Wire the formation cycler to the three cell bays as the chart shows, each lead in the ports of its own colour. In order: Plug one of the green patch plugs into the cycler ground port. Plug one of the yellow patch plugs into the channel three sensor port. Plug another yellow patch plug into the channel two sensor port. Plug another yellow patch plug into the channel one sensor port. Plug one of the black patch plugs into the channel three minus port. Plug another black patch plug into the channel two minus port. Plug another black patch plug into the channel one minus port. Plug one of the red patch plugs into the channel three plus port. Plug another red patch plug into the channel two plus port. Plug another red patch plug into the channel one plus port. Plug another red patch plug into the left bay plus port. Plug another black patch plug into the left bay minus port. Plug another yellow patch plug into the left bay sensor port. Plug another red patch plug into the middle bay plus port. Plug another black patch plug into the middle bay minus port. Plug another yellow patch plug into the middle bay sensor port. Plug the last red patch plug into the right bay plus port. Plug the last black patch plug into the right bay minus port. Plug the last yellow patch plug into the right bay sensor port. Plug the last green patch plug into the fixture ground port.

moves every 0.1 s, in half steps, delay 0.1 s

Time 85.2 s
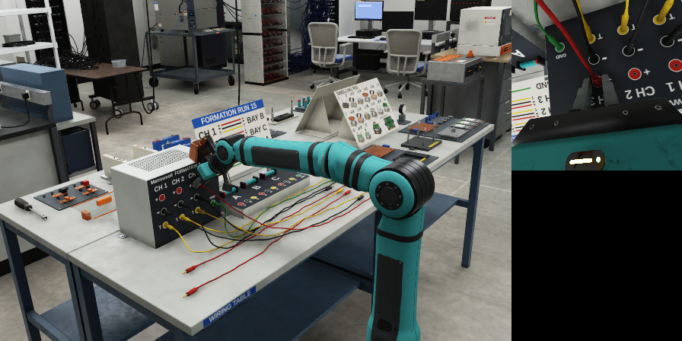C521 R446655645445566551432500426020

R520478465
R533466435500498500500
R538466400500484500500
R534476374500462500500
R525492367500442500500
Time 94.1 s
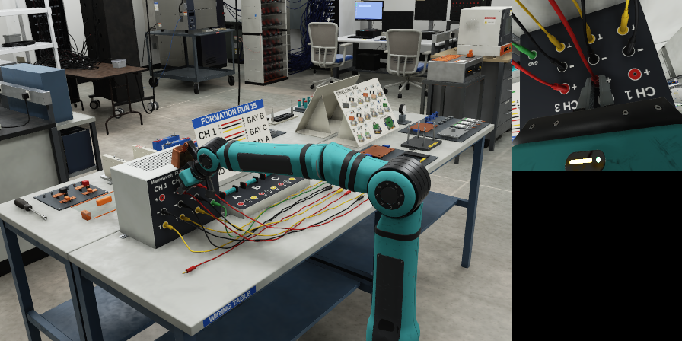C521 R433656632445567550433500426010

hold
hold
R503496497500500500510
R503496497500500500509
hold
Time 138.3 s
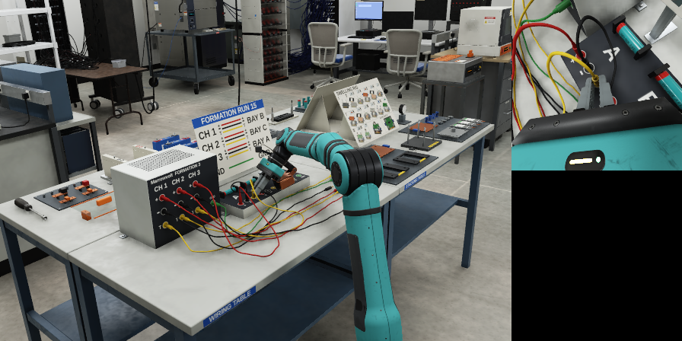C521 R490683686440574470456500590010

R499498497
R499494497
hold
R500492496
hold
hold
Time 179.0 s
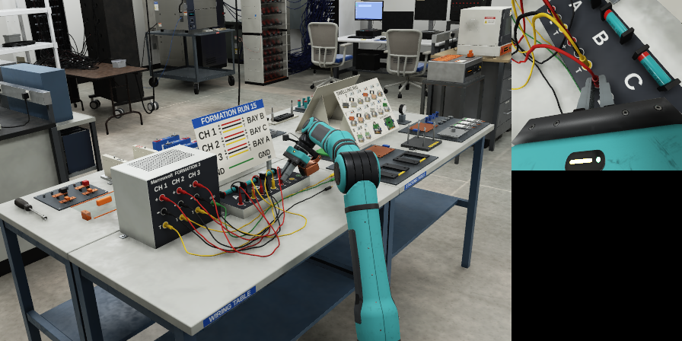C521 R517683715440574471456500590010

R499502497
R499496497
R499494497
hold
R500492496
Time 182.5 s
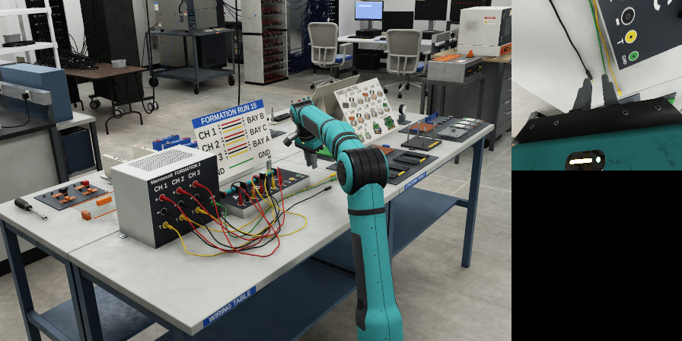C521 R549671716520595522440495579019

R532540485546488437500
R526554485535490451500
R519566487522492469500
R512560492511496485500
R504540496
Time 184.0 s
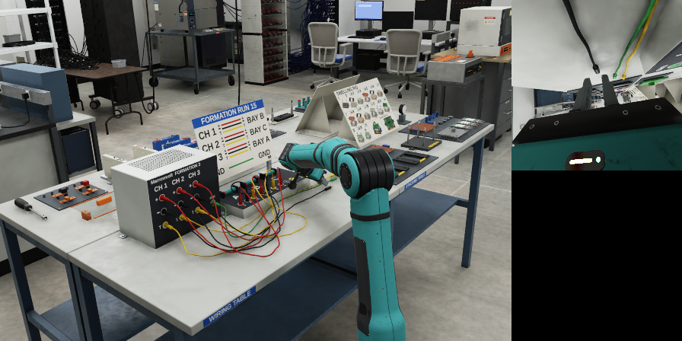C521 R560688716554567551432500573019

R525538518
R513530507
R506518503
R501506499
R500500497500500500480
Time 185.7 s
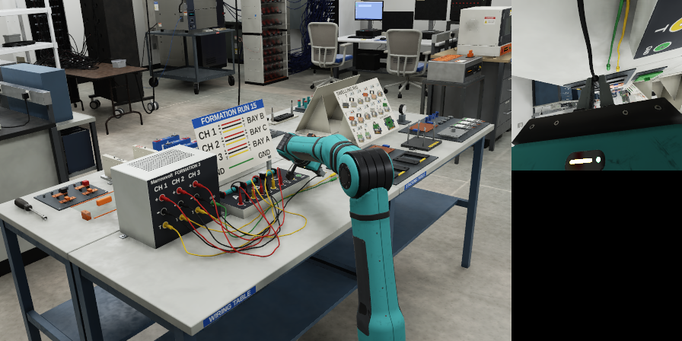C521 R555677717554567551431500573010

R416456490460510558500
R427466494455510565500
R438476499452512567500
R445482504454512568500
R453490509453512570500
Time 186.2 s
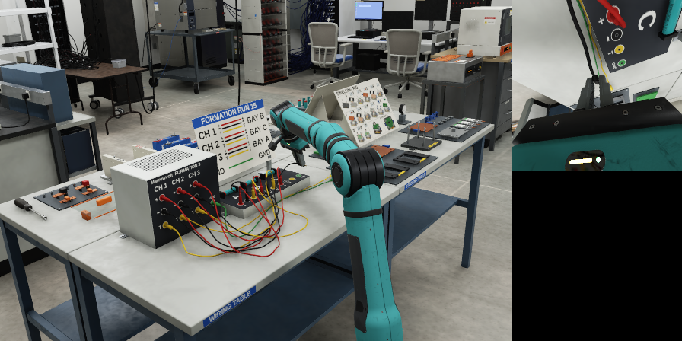C521 R536667715523594525438495579010

R459496512453512570500
R465502515452512569500
R472508517453512567500
R478516520453512567500
R486524520455512564500
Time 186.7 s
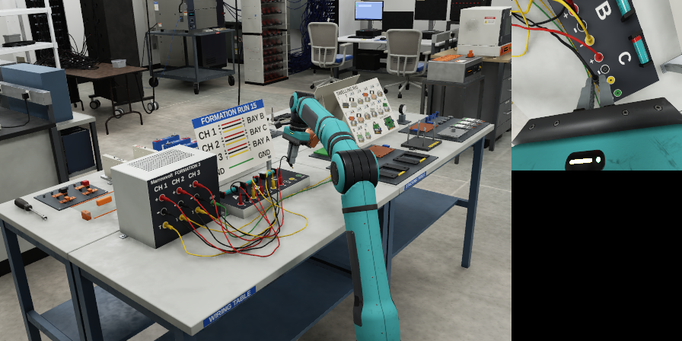C521 R526666718473596489449495586010

R488538518465510551500
R490548515475506534500
R492542507488504519500
R497528501
hold
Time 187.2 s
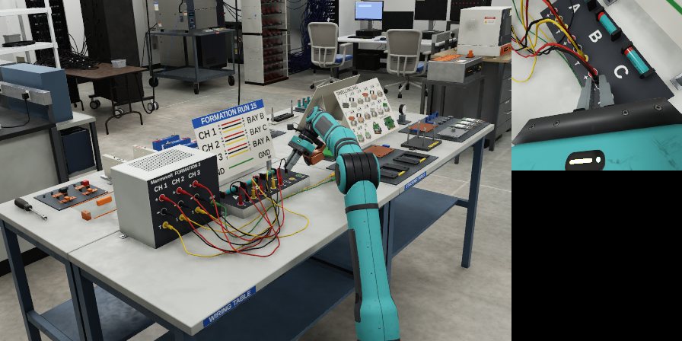C521 R523675722441575470456500590010

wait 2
R501498498
hold
R501498498
R501500498
R502502496501500498500
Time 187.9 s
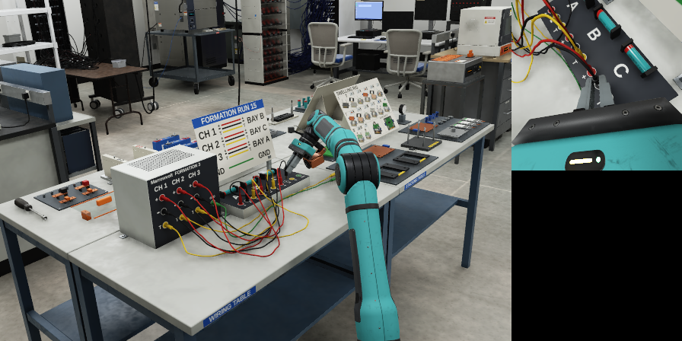C521 R523677722440574471456500590010

R502506496
R500508496
R499510497
R501510498
R501510498
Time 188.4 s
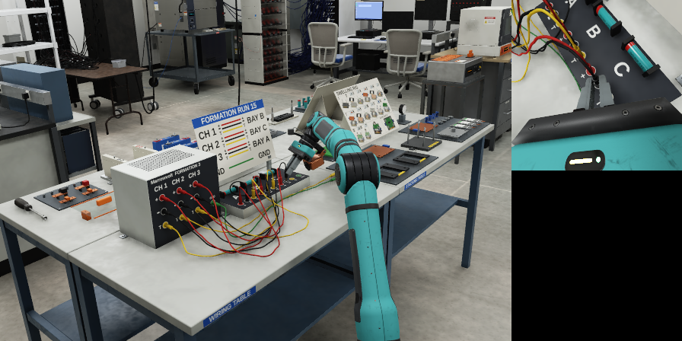C521 R523679722440575471456500590010

R502510496
R500512496
R499514497
R499514497
R499512497
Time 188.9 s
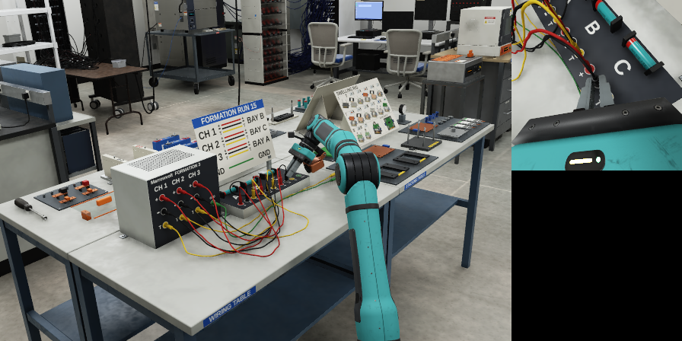C521 R523682722440575471456500590010

R499516497
R499518497
hold
R499506497
R499500497
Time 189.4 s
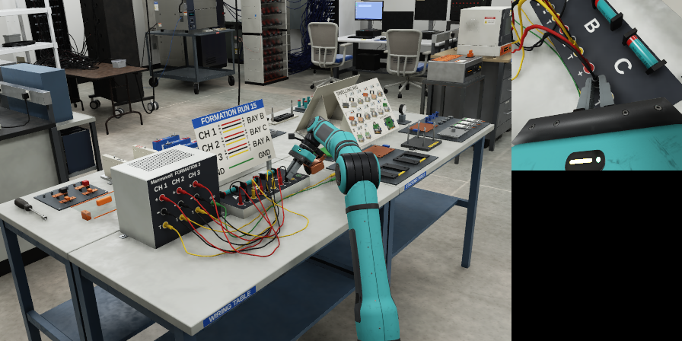C521 R523683722440574471456500590010

R499496497
R500494496
hold
hold
R502494496500500500510
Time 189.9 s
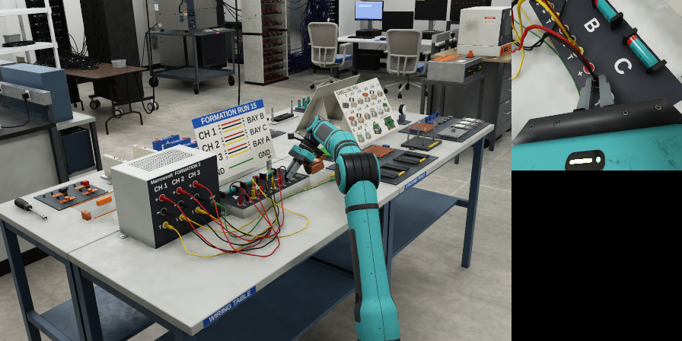C521 R523683722441575471456500590010

R501494498500500500509
hold
R501496498
R504494497
R509486500
R527472509
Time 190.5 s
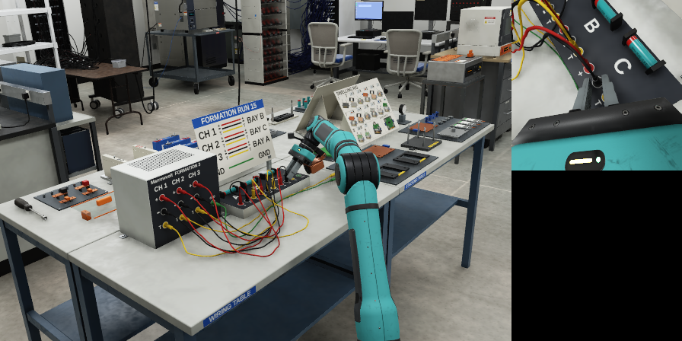C521 R523683722441575471456500590019

R552452521503498499500
R572444531513492491500
R577446533529484476500
R571456529545476464500
R564468525553472456500
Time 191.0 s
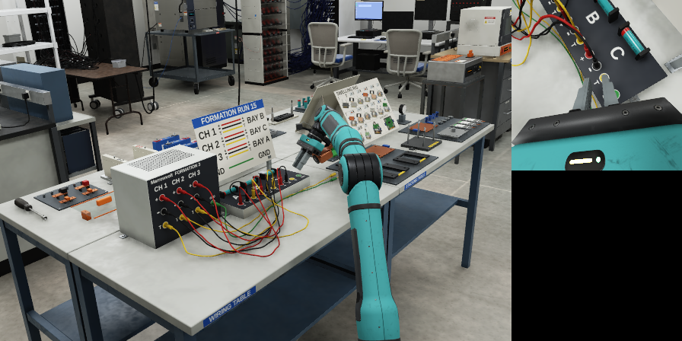C521 R533675726444578473454497589019

R558478523556470454500
R555484523556470453500
R551492522557468453500
R551496518558468452500
R548502517558470454500
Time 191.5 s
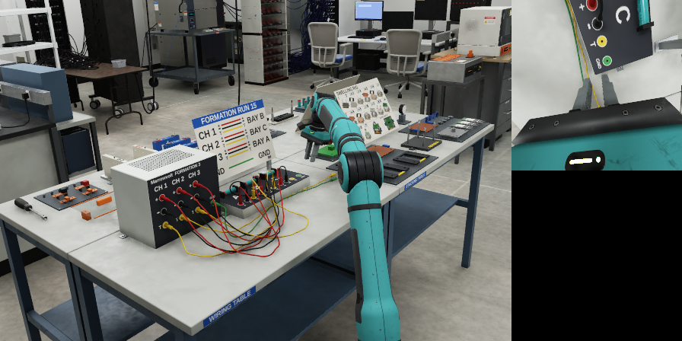C521 R547670733476597500432484572019

R544506515557470453500
R541512514558470454500
R538518511558470453500
R535526510557470454500
R530534508556470455500
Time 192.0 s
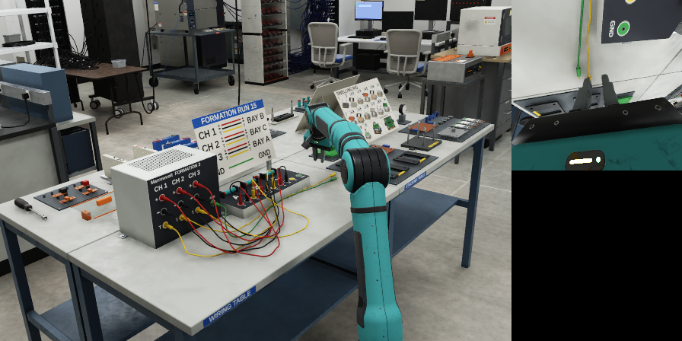C521 R558672738508589544411487543019

R526548505548474463500
R520560502532482476500
R513560500517490489500
R506542500
R501520498
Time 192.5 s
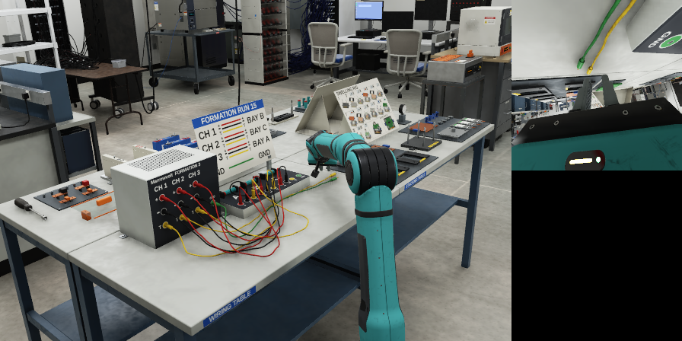C521 R564684740518568571403500525019

hold
hold
hold
R506498507500502500500
R513500519500504500500
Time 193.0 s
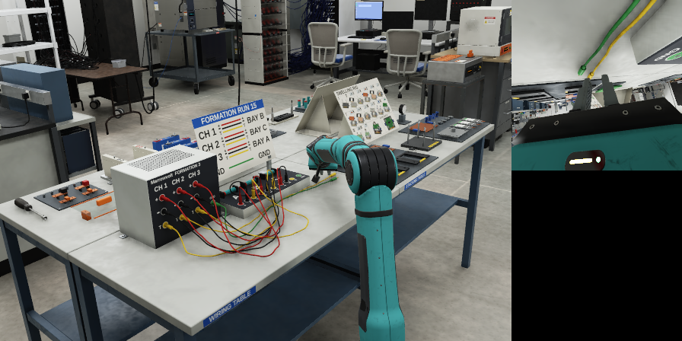C521 R564687740518567572403500524019

R524504537500518500500
R531508548500532500500
R534512555500542500500
R534518554501544497500
R528526545501532497500
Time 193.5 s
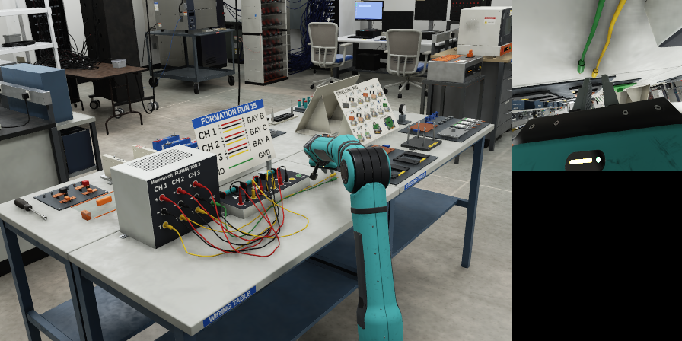C521 R570689750532567567410500543019

R522532534
R516528519500504500500
R509516506
hold
R499500498500500500480
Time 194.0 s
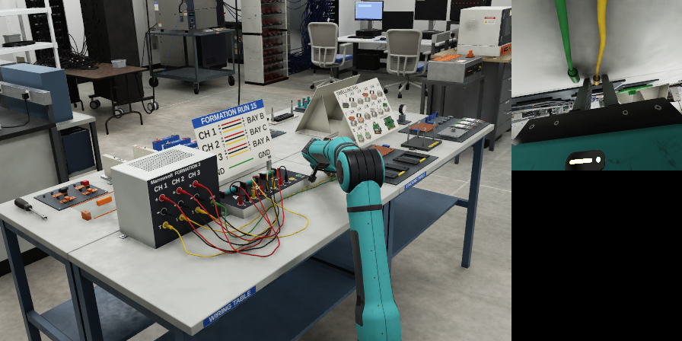C521 R574695756539567563415500552019

R499500498500500500500
hold
hold
R501498497
R501490497
R500476496
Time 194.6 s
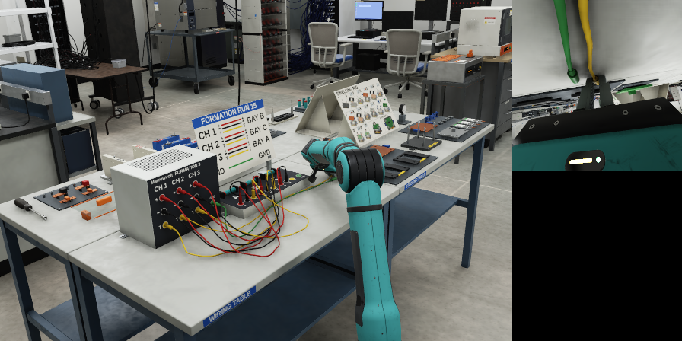C521 R574695756539567563415500552011

R494442487
R487410475
R469388449
R450388425
R427404404494502506500
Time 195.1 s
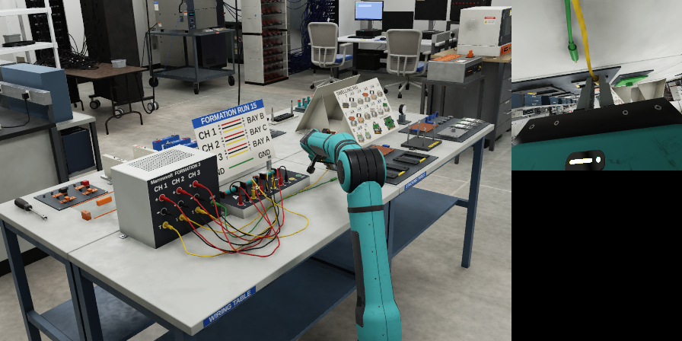C521 R571682752539567563415500552010

R416428397486506516500
R418452409470512532500
R425466426458518546500
R430478445450520555500
R434484456448520557500
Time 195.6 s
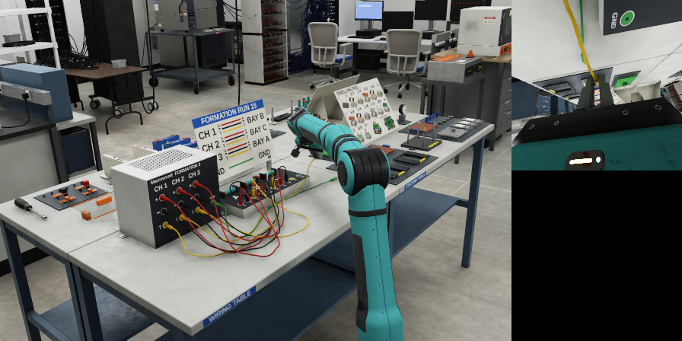C521 R554667732531581551419494558010

R439488464447520559500
R443494473447520558500
R447500481446522559500
R452504489445522559500
R459510498445520559500
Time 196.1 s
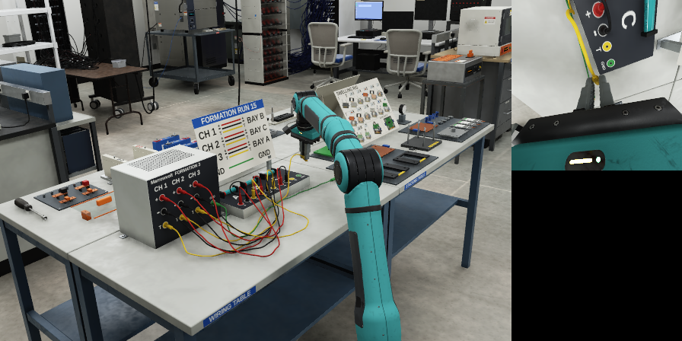C521 R541665725499599516432488573010

R463514504447520560500
R469522512448520558500
R474528514451520556500
R478540517461516542500
R481550517473510528500
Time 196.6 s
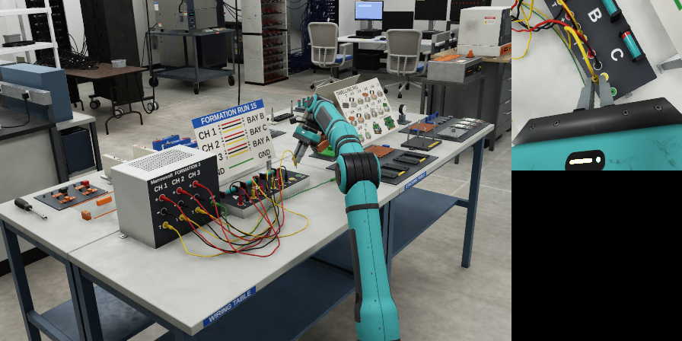C521 R532669726452585478451495587010

R486542510485506515500
R494530504
hold
hold
hold
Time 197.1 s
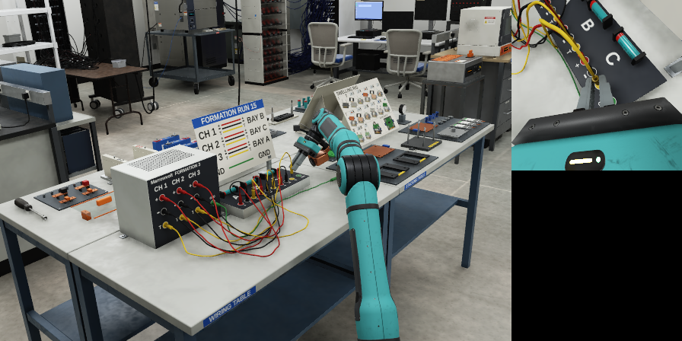C521 R529677728440574470456501590010

hold
R501498498
R499500497
R499504497
R499508497
R501510498
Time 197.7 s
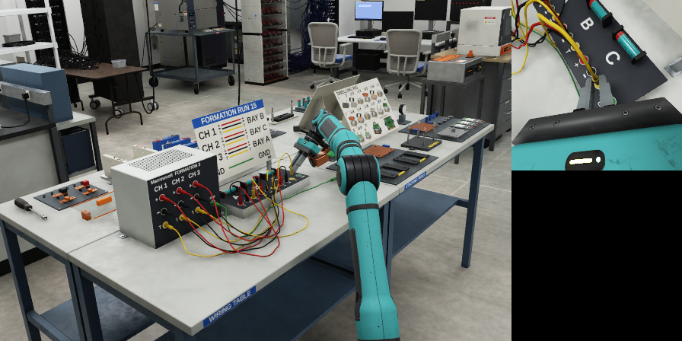C521 R529678728440574470456501590010

R502510496
R502510496
R500508496
R499510497501500498500
R499512497
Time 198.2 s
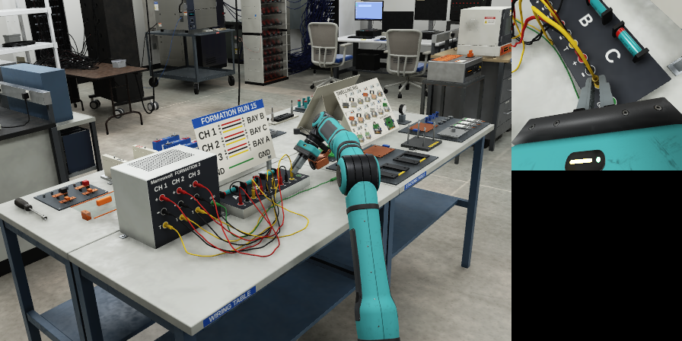C521 R529681728440574471456500590010

R499516497
R500516496
R499518497
hold
hold
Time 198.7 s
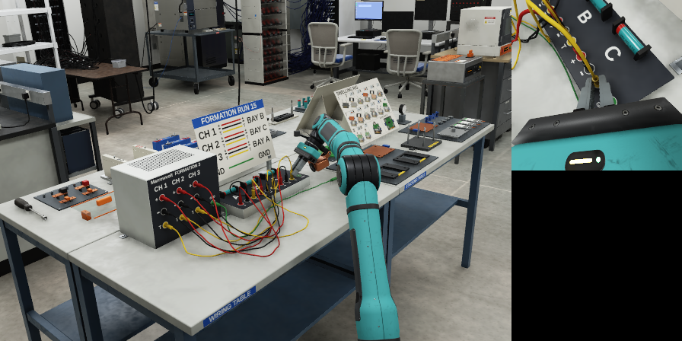C521 R529683728440574471456500590010

R499504497
R499498497
R502494496
hold
hold
R502494496500500500510
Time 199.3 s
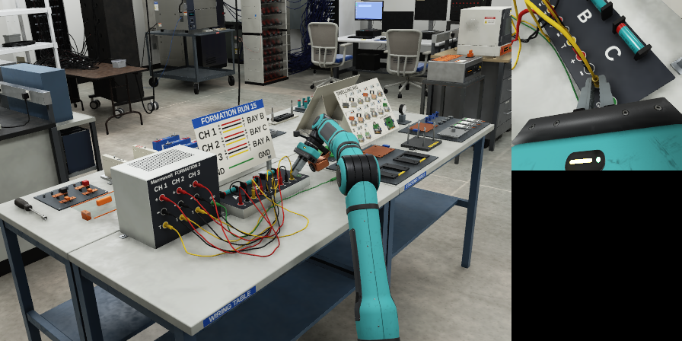C521 R529683728440574470456501590010

R502494496500500500509
hold
R499496497
R501496498
R506490501
R516480503
